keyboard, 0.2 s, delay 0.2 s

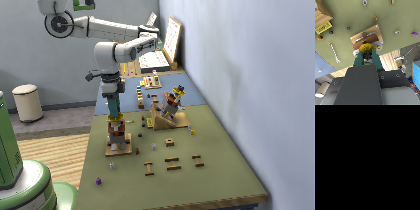R -188 454 1000, 0 100 0, -13 0 -99, 27. Base. Camera 608, -2 40 92, 100 6 0

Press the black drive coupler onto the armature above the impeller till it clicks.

> z15
